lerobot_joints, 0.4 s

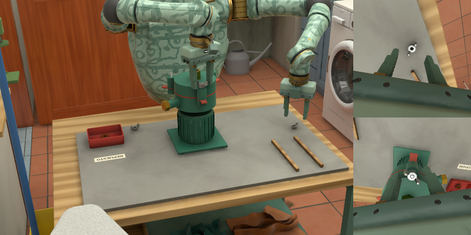R joints 121 11 -104 67 -103 109 -2, 571 -56 258, 0 0 -100, 35 -94 0, 48. L joints 111 50 -119 97 118 -81 29, 515 295 70, 0 -1 -100, 63 78 -1, 54. Torso joints 273. Base. Camera 1910 -436 836, -87 19 -45, 24 97 -4
{"right_j1.pos": 121.1, "right_j2.pos": 10.6, "right_j3.pos": -103.6, "right_j4.pos": 66.5, "right_j5.pos": -102.6, "right_j6.pos": 109.3, "right_j7.pos": -2.3, "right_grip.pos": 43, "left_j1.pos": 111.3, "left_j2.pos": 50.0, "left_j3.pos": -119.1, "left_j4.pos": 97.2, "left_j5.pos": 118.4, "left_j6.pos": -81.3, "left_j7.pos": 28.8, "left_grip.pos": 49, "t1.pos": 273.2, "forward.pos": 0.0, "left.pos": 0.0, "turn_left.pos": 0.0}

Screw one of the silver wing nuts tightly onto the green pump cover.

{"right_j1.pos": 122.5, "right_j2.pos": 10.4, "right_j3.pos": -106.0, "right_j4.pos": 66.6, "right_j5.pos": -99.3, "right_j6.pos": 107.3, "right_j7.pos": -57.4, "right_grip.pos": 43, "left_j1.pos": 111.3, "left_j2.pos": 50.0, "left_j3.pos": -119.1, "left_j4.pos": 97.2, "left_j5.pos": 118.4, "left_j6.pos": -81.3, "left_j7.pos": 28.9, "left_grip.pos": 49, "t1.pos": 273.2, "forward.pos": 0.0, "left.pos": 0.1, "turn_left.pos": 0.0}
